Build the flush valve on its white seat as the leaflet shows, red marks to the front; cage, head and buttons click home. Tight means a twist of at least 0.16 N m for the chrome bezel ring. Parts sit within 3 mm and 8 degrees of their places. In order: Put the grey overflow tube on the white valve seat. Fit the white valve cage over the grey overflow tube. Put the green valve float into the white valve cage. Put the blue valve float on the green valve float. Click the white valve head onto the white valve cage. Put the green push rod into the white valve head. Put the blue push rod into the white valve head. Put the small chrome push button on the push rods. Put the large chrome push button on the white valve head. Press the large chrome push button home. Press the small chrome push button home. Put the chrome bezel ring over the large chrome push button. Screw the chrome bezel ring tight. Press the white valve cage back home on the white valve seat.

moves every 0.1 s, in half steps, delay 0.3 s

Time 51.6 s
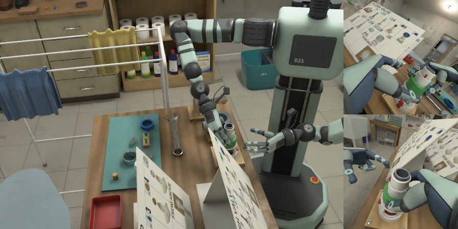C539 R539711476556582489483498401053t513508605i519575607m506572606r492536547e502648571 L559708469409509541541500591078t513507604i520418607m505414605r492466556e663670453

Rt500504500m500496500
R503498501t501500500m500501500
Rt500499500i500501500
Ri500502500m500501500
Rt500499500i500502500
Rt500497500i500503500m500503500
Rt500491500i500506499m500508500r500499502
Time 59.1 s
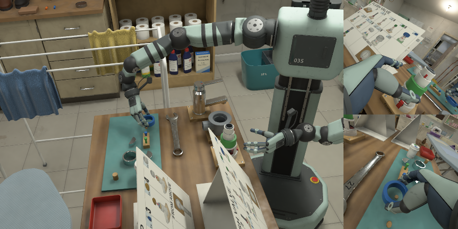C539 R462724524544590494487500401052t513505604i520570605m505570605r492534551e502651567 L558708469409509541541500591078t513507604i520418607m505414605r492466556e663670453

R582458450r500501499
R590454447500502500500
R592452446
R592450446t501518499r500501499
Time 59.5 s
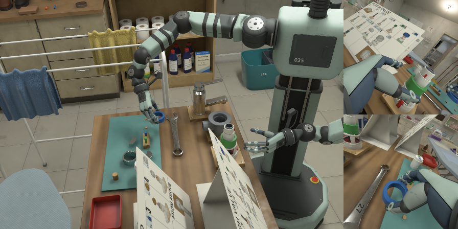C539 R475716517544590494487500401052t512505605i520570605m505570605r492534549e506642581 L559708469409509541541500591078t513507604i520418607m505414605r492466556e663670453

R592452446
R592452446
R590454447500502500500
R590452447
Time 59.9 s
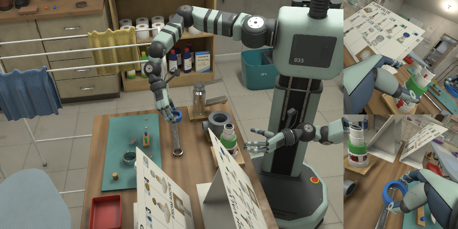C539 R493706506543590494486500401052t512505605i520570605m505570605r492535548e509639588 L559708469409509541541500591078t513507604i520418607m505414605r492466556e663670453

R589452446
R590452444
R590454444
R588454448
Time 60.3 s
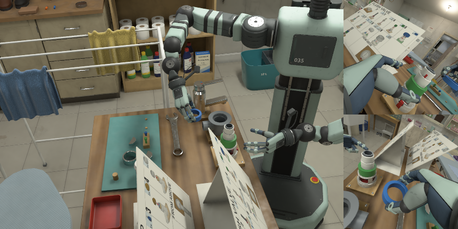C539 R509698496543590494485500401052t512505605i520570605m505570605r492536547e509640588 L559708469409509541541500591078t513507604i520418607m505414605r492466556e663670453

R582458453498502501500
R564482463
R544510476
R522526490
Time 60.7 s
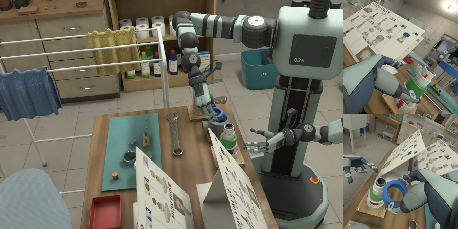C539 R527689484544590494485500401052t512505605i520570605m505570605r492536547e504642578 L559708469409509541541500591078t513507604i520418607m505414605r492466556e663670453

R509528499
R504518502t502518499r500501499
hold
hold
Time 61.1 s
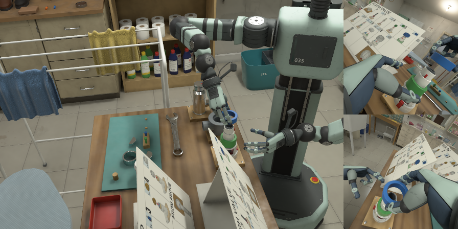C539 R539688477543590493484500401052t512505605i520570605m505570605r492536547e502644570 L559708469409509541541500591078t513507604i520418607m505414605r492466556e663670453

R501498502
hold
R502500499
R502506496501500497500
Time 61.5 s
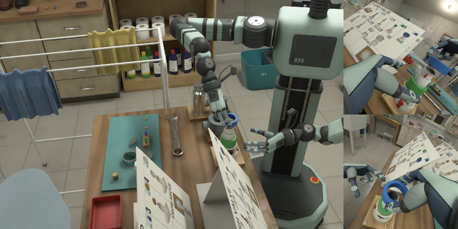C539 R539690477543590493484500401052t513505605i520570605m505570605r492536546e502644570 L559708469409509541541500591078t513507604i520418607m505414605r492466556e663670453

R504514495
R503528498
R504540499
R503546501
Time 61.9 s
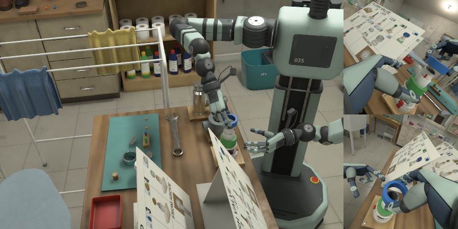C539 R539691476544589493484500401052t513505605i520570605m505570605r492536546e502644570 L559708469409509541541500591078t513507604i520418607m505414605r492466556e663670453

R503544501
R501538502
R504530502
R504520502
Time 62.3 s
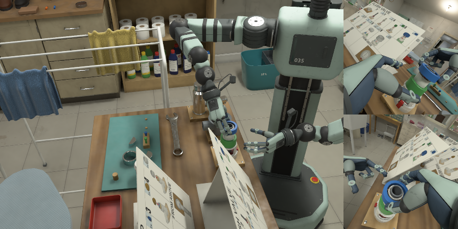C539 R539700476544589493484500401052t513505605i520570605m505570605r492536546e502645569 L559708469409509541541500591078t513507604i520418607m505414605r492466556e663670453

R503512501
R501504502
hold
hold
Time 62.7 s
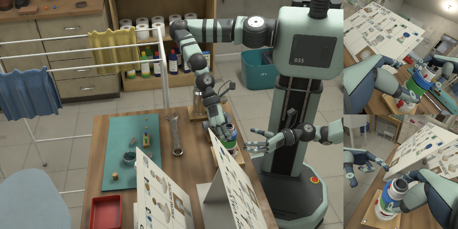C539 R539706476544589493484500401052t513505605i520570605m505570605r492536546e502647568 L559708469409509541541500591078t513507604i520418607m505414605r492466556e663670453

hold
R503498501
hold
R502500499
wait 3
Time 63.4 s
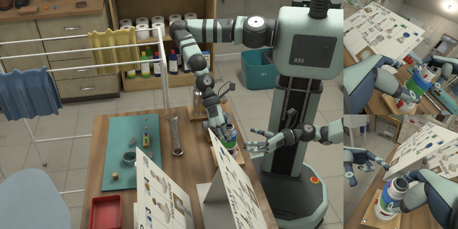C539 R539706476544589493484500401052t513505605i520570605m505570605r492536546e502647568 L559708469409509541541500591078t513507604i520418607m505414605r492466556e663670453

Rt500511500i500495500m500495500
Rt500502500i500499500m500499500
Rt500499500i500501500m500501500
hold
Ri500501500m500501500
Rt500499500i500501500m500501500
Rt500496500i500504500m500504500
Rt500492500i500509500m500509500r500498504
Rt500491500i500511500m500511500r500499504
Rt500496500r500499504
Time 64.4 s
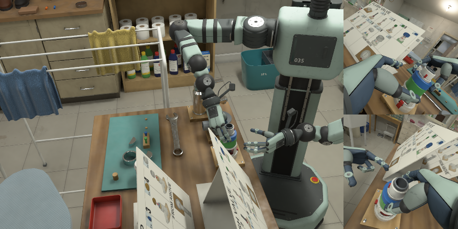C539 R539706475544589493484500401056t513503605i520572605m505571605r492536546e502647568 L559708469409509541541500591078t513507604i520418607m505414605r492466556e663670453

Rr500499505
hold
Rr500499504
hold
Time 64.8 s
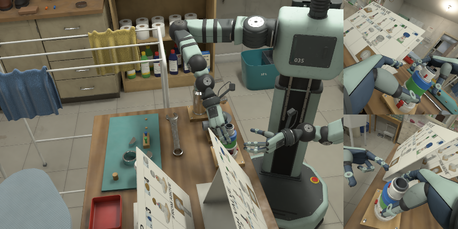C539 R539706475544589493484500401076t512494604i520583605m505582605r492535550e502647568 L559708469409509541541500591078t513507604i520418607m505414605r492466556e663670453

hold
R498488501
R492472503500502500500
R482448505500504500500
